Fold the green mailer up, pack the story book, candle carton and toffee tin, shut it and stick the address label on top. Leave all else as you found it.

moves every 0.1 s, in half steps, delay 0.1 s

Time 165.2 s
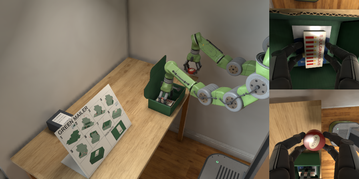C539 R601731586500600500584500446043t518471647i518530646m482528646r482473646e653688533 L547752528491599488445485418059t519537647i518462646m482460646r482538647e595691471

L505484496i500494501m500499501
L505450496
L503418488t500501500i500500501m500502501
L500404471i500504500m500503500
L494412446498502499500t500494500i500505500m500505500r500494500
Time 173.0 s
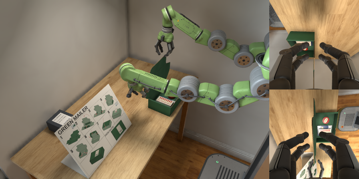C539 R542676556496600503583505444026t518479647i518521647m482521647r482479647e612642529 L505710501529586541417501556027t519521647i518479647m482479647r482521647e559662448

R501542503
R501552503
R502546501500498500500t500503500i500497500m500497500r500503500
R502528501t500505500i500495500m500495500r500505500
Rt500505500i500495500m500495500r500506500
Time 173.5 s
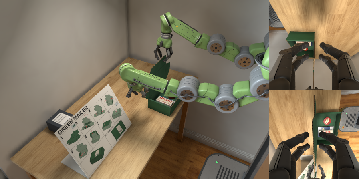C539 R541686557496600503583505445023t518480647i518520647m482520647r482481647e613648529 L505711501529587541417501556027t519521647i518479647m482479647r482521647e559662448

Rt500505500i500495500m500494500r500506500
R506498499t500505500i500495500m500494500r500506500
Rt500505500i500495500m500494500r500506500
Rt500505500i500494500m500494500r500506500
Rt500505500i500494500m500494500r500506500
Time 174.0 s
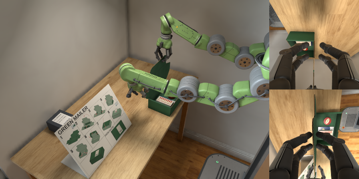C539 R541686557496600503583505445007t518489647i518512647m482511647r482489647e613649529 L505711501529586541417501556027t519521647i518479647m482479647r482521647e559662448

Rt500505500i500494500m500494500r500506500
Rt500505500i500495500m500499500r500501500
Rt500508496i500486493m500486493r500514493
Rt500517490i500474484m500473483r500527483
Rt500524484i500465475m500464475r500536475
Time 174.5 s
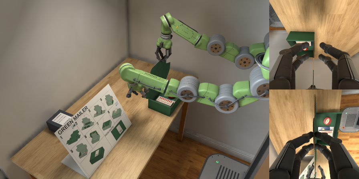C539 R541686557496600503583505445000t518493647i518507647m482507647r482493647e613649529 L505711501529586541417501556027t519521647i518479647m482479647r482521647e559662448

R508498498503500507500
R513498494508500513500i500467477m500466477
R523500486515500524500t500522486
R531504482523500534500 L506496499501500503500
R539510477528500542500
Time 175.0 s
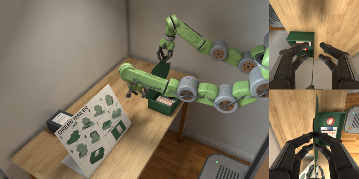C539 R543687555484598511582519446000t518494646i518506646m482506646r482494646e618657527 L504711501529586541417501556027t519521647i518479647m482479647r482521647e559662448

R541516474532500547500
R541524474533500548500
R537530476533500548500t500523486i500468479m500468479
R533538479530500546500
R530546484529500543500
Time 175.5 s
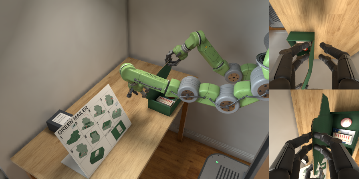C539 R552689549446576536563565458000t518493646i518505645m482505645r482493647e641688515 L505710501528587541417500556027t519521647i518479647m482479647r482521647e559663448

R522552488528500542500i500470480m500469480
R515556491527500539500i500469479m500468479
R510556495525500538500
R508554498524500537500
R507552500523500534500i500467478m500467478r500535477
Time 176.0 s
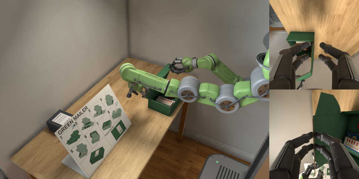C539 R556697547424541551534591477000t518493646i518506645m482506645r482493646e668708506 L505710501528587541417500556027t519521647i518479647m482479647r482521647e559663448

R504550501523500531500
R502548501519500526500i500467477m500466477
R498546503515500521500
R494544506511500517500t500522487i500466476m500465476r500534478
R491540506508500513500
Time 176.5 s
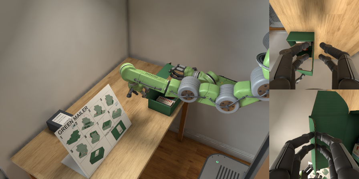C539 R556705547417512555509599493000t518494645i518506646m482507646r482494646e682715504 L505710501528587541417500556027t519521647i518479647m482479647r482521647e559663448

R494532506
Rt500521488i500465475m500464474
R502508501495502490500
R506494499489502481500
R506478499482502472500
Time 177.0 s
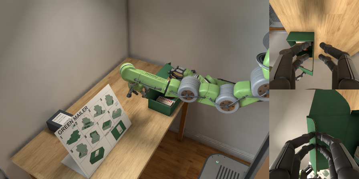C539 R555707547417508555506600495000t518494645i518507647m482507647r482494646e683716504 L505710501528587541417500556027t519521647i518479647m482479647r482521647e559663448

R504466501479502467500
R499456502478500464500
R496454502478498464500i500464473m500463473r500532479
R495460504481500471500
R495470504487500480500t500516492i500472482m500471482r500526486
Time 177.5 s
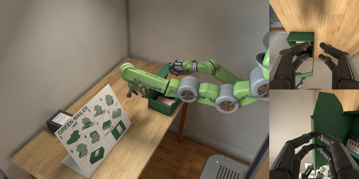C539 R555698547423539551533592478000t518494645i518506646m482506646r482494646e673711506 L505710502528587541417500556027t519521647i518479647m482479647r482521647e559663448

R497484501493500488500t500506497i500490495m500490495r500510496
Rt500500499i500501501m500501501r500501500
R503498499t500499499i500502500m500502500r500500499
Rt500499499i500502500m500502500r500499499
Rt500499499i500502499m500502499r500499499
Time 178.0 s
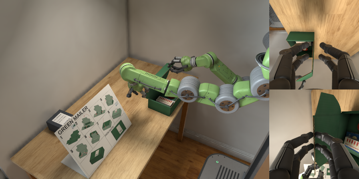C539 R555695548427547549539588474001t518491645i518509647m482509647r482492647e665708507 L505710501528587541417500556027t519521647i518479647m482479647r482521647e559663448

Rt500495501i500507500m500507500r500494500
Rt500490501i500510500m500510500r500489500
Rt500491501
Rr500495500
R507496497i500503500m500503500r500497500
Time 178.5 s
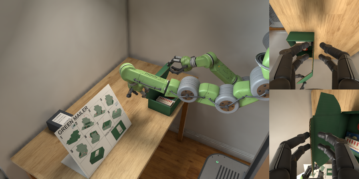C539 R555696548427547549539588474020t518482646i518518646m482518646r482482646e665708507 L505710501528587541417500556027t519521647i518479647m482479647r482521647e559663448

R530482491497500498500t500498500i500502500m500503500r500498500
R554472490492500495500i500502500m500502500
R564480523479498484500
R564496563467496474500 L504498501500500500500
R559504589460494467500
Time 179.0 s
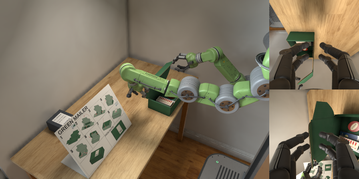C539 R565692550430557544546582466025t518479646i518521646m482521646r482479646e668706507 L505710501528587541417500556027t519521647i518479647m482479647r482521647e559663448

R556508594458494466500 L502500501
R550510595455494466500
R542514594454492465500
R519524589450488467500
R494534582448486471500
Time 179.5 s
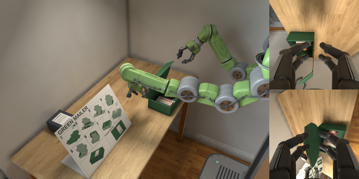C539 R577696573450586511569547445026t518479646i518521646m482521646r482479646e656692524 L505711501528587541417500556027t519521647i518479647m482479647r482521647e559663448

R468546572449486476500
R451550564451486480500
R448550550456486483500
R454542542463488488500
R470528524477492492500
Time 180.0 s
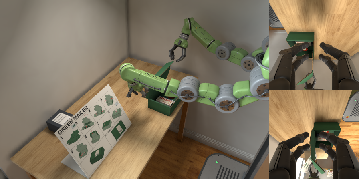C539 R568707589469589466582506443026t518479646i518521646m482521646r482479646e639672551 L505711502528587541417500556027t519521647i518479647m482479647r482521647e559663448

R488512507
R499506494500500500500
R502502494
hold
hold
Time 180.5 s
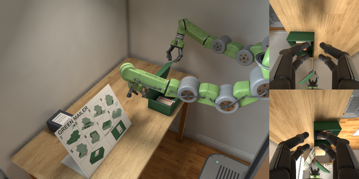C539 R565710591472586458583501445026t518479646i518521646m482521646r482479646e633664559 L505710501528587541417500556027t519521647i518479647m482479647r482521647e560663448

hold
hold
R502498497
hold
hold
R502500497
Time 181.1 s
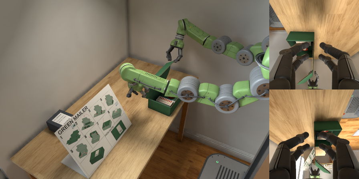C539 R565710591472587459583501445026t518479646i518521646m482521646r482479646e633665559 L505710502528587541417501556027t519521647i518479647m482479647r482521647e559663448

hold
R499500494 L506500502
R492506483 L515506514
R485512469502500501500 L525512528502500501500
R480516461 L529518536502500504500
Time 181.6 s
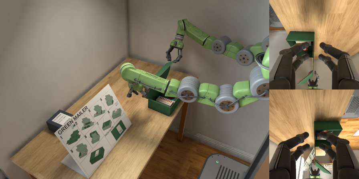C539 R564711590472587459583501445026t518479646i518521646m482521646r482479646e633665558 L506711503528587541417501555027t519521647i518479647m482479647r482521647e560664448

R478516460501500503500 L531516537502500504500
R480516461501500503500 L530516534
R482514465t500502500i500497500m500497500r500502500 L526512529503500502500t500496500i500504500m500504500r500496500
R490508479t500504500i500495500m500495500r500504500 L517508518t500494500i500506500m500505500r500494500
Li500506500m500506500
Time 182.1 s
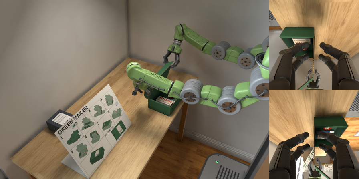C539 R558715580471587460583502445025t518480646i518521646m482521646r482480646e632672552 L512716512526587543417498556025t519521647i518480647m482479647r482520647e565670451

Rt500504500i500495500m500495500r500504500 Lt500494500i500506500m500506500r500494500
Rt500503500i500495500m500495500r500504500 L502498497t500494500i500506500m500506500r500494500
Rt500503500i500495500m500495500r500504500 Lt500494500i500506500m500506500r500494500
Rt500503500i500495500m500495500r500504500 Lt500494500i500506500m500506500r500494500
Rt500503500i500495500m500495500r500504500 Lt500494500i500506500m500506500r500494500
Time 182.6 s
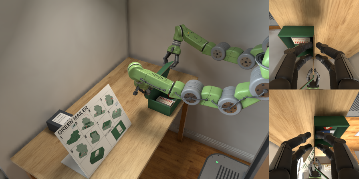C539 R557716579471587459583502445012t518486646i518513647m482513647r482486646e631672552 L513716513526586543417497555006t519511647i518489647m482488647r482511647e566671452

Rt500503500i500495500m500495500r500504500 Lt500495500i500506500m500506500r500494500
Rt500504501i500495500m500495500r500504500 Lt500497498i500505497m500504498r500496498
Ri500495500m500495500r500504500 Lt500494496i500511494m500509495r500491495
Rt500504500m500499500r500504500 Lt500491495i500515492m500513493r500486493
Rt500505498i500491496m500491496r500508497 Lr500486493
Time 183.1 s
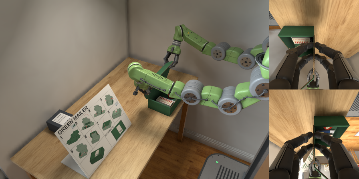C539 R557716580471587459583502445001t518490647i518507647m482507647r482490647e632672552 L513716513526586543417497555000t519507647i518492647m482492647r482508647e566671452

Rt500515492i500478487m500478487r500521488
Rt500523486i500467477m500467477r500532479
Rt500524485i500466476m500466476r500533477
R504496498502502501500t500523486m500467477r500532478 L502498497499498502500r500487494
R507496497502510501500r500532479 L506498494499492502500
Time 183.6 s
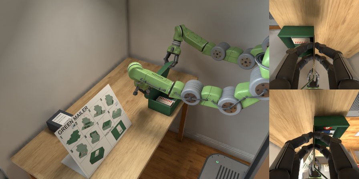C539 R557716579471587459583502445000t518493646i518505646m482505646r482493645e631672552 L513716513526586543417497555000t519507646i518493647m482493646r482507647e566671452

R509496494500520500500 L510498492500482500500
R515498488499532502500 L517498489501468498500
R520498484499544502500 L522498488501456498500
R520498480499552502500e524536478 L526500489501448498500e552566479
R520498477497556501500e540548452 L529500492503444499500e528544490
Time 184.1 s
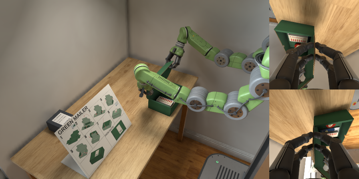C539 R560716577461586469566503425000t518492646i518505646m482505646r482493645e637681546 L516716512514586548405497532000t518507647i518493647m482492646r482507646e573679448

R516498475499558502500e523530472 L529500495503442499500e560556482
R513500473499560502500e537552447 L530500498503440499500i500512494r500489494e537532491
R510498470498560503500 L532500502501440498500
R508500469498560503500 L531500504501440498500
R504498469496560502500 L531500508503440499500
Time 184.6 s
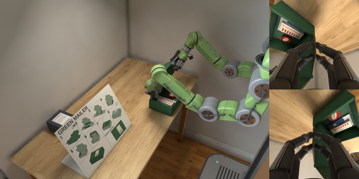C539 R563716572449586492520502402000t518492646i518505646m482505646r482493645e648693533 L522716511488586550402498481000t518508647i518494646m482492646r482506646e589692444

R501498469497558501500 L528500511503442499500
R498500470497558501500 L526500515503442499500
R495500471499558502500 L525500516501442498500
R492500471499558502500 L522500517501442498500
R489500474499554502500 L521500519503446499500
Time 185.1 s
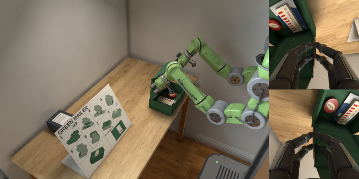C539 R563716566451585517469501405000t518492646i518505646m482505646r482493645e652699522 L528716513465585539424499435000t518508647i518494646m482492646r482507646e600698444

R488500478499548502500 L517500518503452499500t500490495i500511495
R491498480499538504500 L514500516503460499500
R501502484503524507500 L515504507506476506500
R510508485508512513500 L517508496508488513500
R521514483515504521500 L523514486515496521500
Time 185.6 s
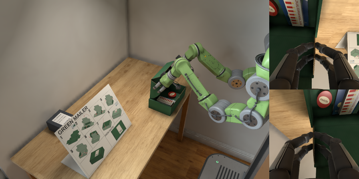C539 R561717562456584533439500421000t518493646i518505646m482505646r482493645e651701516 L531717516452583528450500414000t518507646i518493646m482493646r482507646e605699447

R527520480519500529500 L528520482520500527500
R530526479521500533500 L532528480521502533500
R529530478524500537500 L530532479524500537500
R526534481525500538500 L527536480525500538500
R525536483524500537500 L525540483525500535500
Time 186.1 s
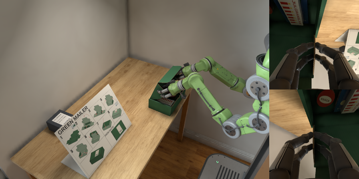C539 R567722558437562547439498421000t518493646i518505646m482505646r482493645e672712507 L537722512432562540450502413000t518507646i518494646m482493646r482507646e620710431

R523538484525500535500i500468478m500467478 L521540485525500535500
R519536486523500534500 L519540486523500534500
R514532490521498530500 L515536488519502529500
R510526492517498525500 L512532493516502523500
R506520494512500518500 L508524495512500518500
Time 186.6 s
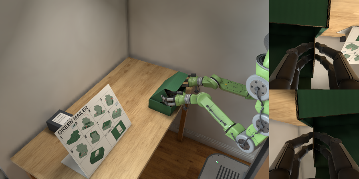C539 R572730555423532556440495420000t518493646i518505646m482505646r482493645e693716501 L541730509419532550449504414000t518507646i518494646m482492646r482507646e632716414

R503512495507500512500 L507518497507500512500
R502506497 L503510499503500507500
hold
R500498500502500501500
hold
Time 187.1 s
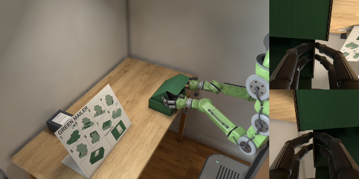C539 R572732554421524557440494420000t518493646i518505646m482505646r482493645e697717501 L542732509417524551449505414000t518507646i518493646m482493646r482507646e633717411

hold
Rt500517491i500476486m500476486r500524486
Rt500505498i500492497m500492497r500508497
Rt500499500i500501500m500501500r500499500
Rt500499500i500501500m500501500r500499500
Rt500499499i500502499m500502499r500499499
Rt500499499i500502499m500502499r500499499
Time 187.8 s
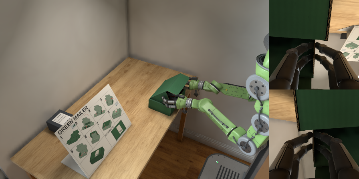C539 R572732554421524557440495420001t518490646i518507646m482507646r482490646e696717501 L542732509417524551449505414000t518507646i518493646m482493646r482507646e633717411

Rt500495500i500508500m500508500r500495500
Rt500494500i500508501r500494500
Rt500494500
Rt500496500m500503501r500498501
R506498494t500499500i500502500
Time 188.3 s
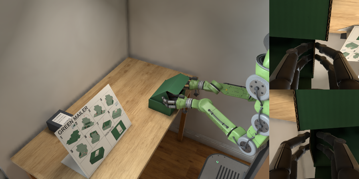C539 R572732554421524557441495420016t518482646i518514646m482514646r482484646e696717501 L542732509417524551449505414000t518507646i518493646m482493646r482507646e633717411

R527496480t500502500
R551492466t500503500
R564490460t500503500
R566488471500500500500
R571492512500506500500
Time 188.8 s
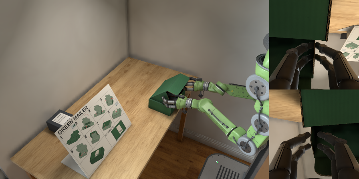C539 R580731548421524557441495420016t518484646i518516646m482516647r482484647e706714500 L542732509417524551449505414000t518507646i518493646m482493646r482507646e633717411

R569492555502512497500t500496500i500504500m500504500r500497500
R559480579506516483500t500491500i500509500m500510500r500491500
R540464581512516467500t500486500i500514500m500515500r500486500
R517450569519512453500t500484500i500517500m500517500r500483500
R500444552521508442500t500487500i500514500m500514500r500486500
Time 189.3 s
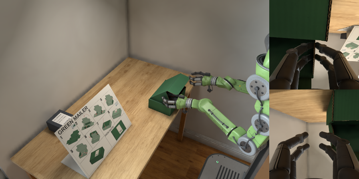C539 R596726561430530565433505426032t518475646i518524646m482524647r482476647e712710493 L542732509417524551449505414000t518507646i518493647m482493646r482507646e633717411

R489442536518504435500t500492500i500509500
R485444526513500432500
R485446516509494432500
R486450507505488434500
R483456496499484435500
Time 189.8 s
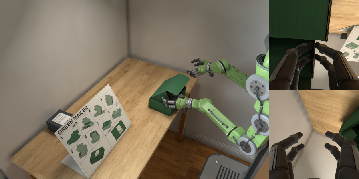C539 R595713570453552572449550430059t518462647i518537646m482537647r482463647e691710501 L542732509417524551449505414000t518507646i518493647m482493646r482507646e633717411

R480462490495480435500
R479466481490474439500e412440529 Le500498500
R475470472486470441500
R473476464481466445500
R468482453478462450500
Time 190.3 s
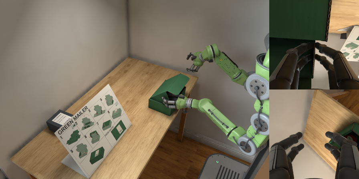C539 R590704567476575561496563422059t518462647i518538646m482538647r482463647e668698509 L542732509417524551449505414000t518507646i518493647m482493646r482507646e633716411

R464486446475458455500 Lt500490495r500489495
R460492441470454459500
R456498436468450465500e441444514
R450502430466448471500e442454512 Le500500500
R445506424465446477500
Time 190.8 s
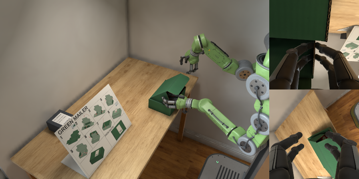C539 R581702553491593536547536419059t518462647i518538646m482538647r482463647e652681512 L542732509417524551449505414000t518507646i518493647m482493646r482507646e633716411

R443512422463446483500
R449522428467452488500
R457534441472460491500
R475546465483476496500e482510502
R492550487493490500500e500520500 Lt500493497i500508496m500509496r500492497
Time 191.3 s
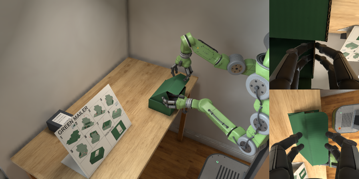C539 R568706534497600505581506442059t518462647i518538646m482538647r482463647e639672514 L542732509417524551449505414000t518507646i518493647m482493646r482507646e633716411

R502534497 Lt500498499i500502499m500503499r500498499
Lt500501500i500499500m500499500r500501500
Lt500501500i500499500m500499500r500501500
R502500501 Lt500502500i500498500m500498500r500502500
Lt500502500i500497500m500498500r500502500
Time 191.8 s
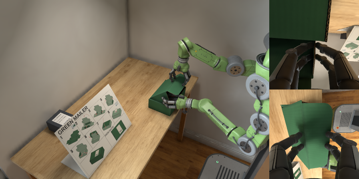C539 R566713532497600502584504445059t518462647i518538646m482538647r482463647e639675514 L542732509417524551449505414002t518510647i518492647m482491647r482508646e633717411

Lt500506500i500492500m500494500r500507500
Lt500506499m500494500
L503498499
Lt500501500
L508498495
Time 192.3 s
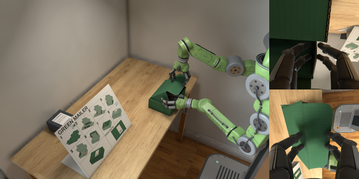C539 R566713532497600502584504445059t518462647i518538646m482538647r482463647e639675514 L542732509417524551449505414016t518517646i518485647m482485646r482515646e633717411

Rm500500499 L530494484
L553490470
L566488462500498500500
L558488452
L520492432500494500500
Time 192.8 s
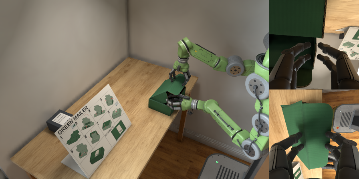C539 R566713532497600502584504445059t518462647i518538646m482538646r482463647e639675514 L551731504417524550449505414017t518516646i518484647m482484647r482516646e636715402

Rm500500501 L478494412500488500500
L451496404496484499500
L440496409487484498500t500503500i500496500m500496500r500504500
L433496423467484495500t500509500i500491500m500491500r500509500
L433496442446486491500t500514500i500486500m500486500r500514500
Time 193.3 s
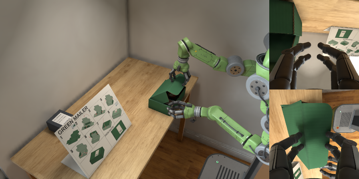C539 R566713532497600502584504445060t518462647i518538646m482538647r482463647e639675514 L546730483413527542457502410018t518517647i518483647m482484647r482516646e647710395

L437498461436490485500t500516500i500483500m500483500r500517500
L445496474434494481500
L455496481435502475500i500493500
L467496485439508470500
L477496492444516466500
